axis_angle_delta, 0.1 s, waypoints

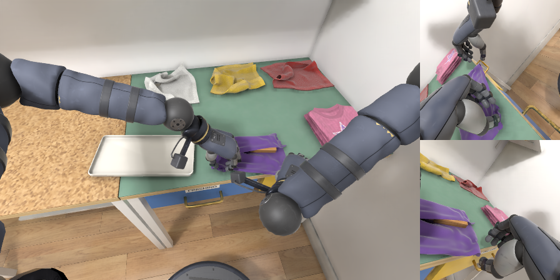R 421 -182 846, 39 -20 -90, 78 -45 44, 30, tips 15 24 124, 21 69 125, 4 70 126, -12 70 122, -27 71 109. L 430 -2 837, 6 -1 -100, 1 100 -1, 19, tips 15 -30 124, 21 -64 126, 4 -64 125, -13 -65 122, -27 -67 109. Base. Head 5 52. Camera 125 7 1345, 61 5 -79, 9 -100 0

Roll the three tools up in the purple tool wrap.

right position: 0.5 -0.5 -1.5; rotation: -0.47 -0.35 0.81 2.7; gripper: 2.9; thumb: 0.0 0.0 0.0; index: 0.0 0.0 0.0; middle: 0.0 -0.1 0.0; ring: 0.0 0.0 0.0; little: 0.0 0.0 0.0
left position: 0.0 0.0 -1.0; rotation: -0.29 -0.94 0.20 0.2; gripper: 1.9; thumb: 0.0 0.0 0.0; index: 0.0 0.0 -0.1; middle: 0.0 0.0 0.0; ring: 0.0 0.0 0.0; little: 0.0 0.0 0.0
base: -0.1 0.0 0.0
head: -0.6 -0.4
